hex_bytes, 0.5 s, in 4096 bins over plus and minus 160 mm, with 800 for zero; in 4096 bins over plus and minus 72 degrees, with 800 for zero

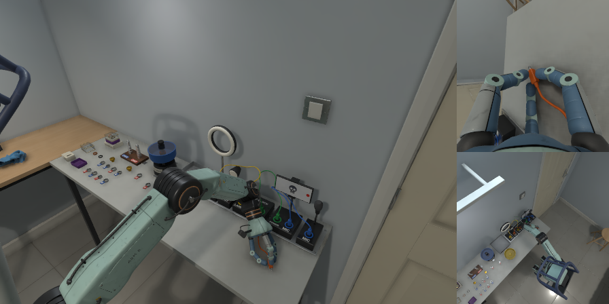R 137 803 537, 29 62 -73, -22 78 58, 17, tips 0 -16 146, 15 5 145, -17 5 146. Base. Camera 818, 0 54 84, 100 1 0

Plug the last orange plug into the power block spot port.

7FF81C813800800800EE780085A7F07D07E77E88347DB7EB800800800
